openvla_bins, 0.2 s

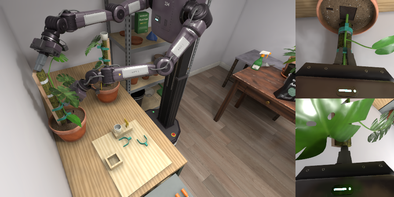R -465 -128 676, -29 95 -14, 95 26 -17, 0. L -429 21 844, -75 64 18, 39 65 -65, 11. Base. Camera 1665, 8 -73 -68

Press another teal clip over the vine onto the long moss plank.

128 128 128 128 128 128 1 128 128 127 128 128 127 67 128 128 128
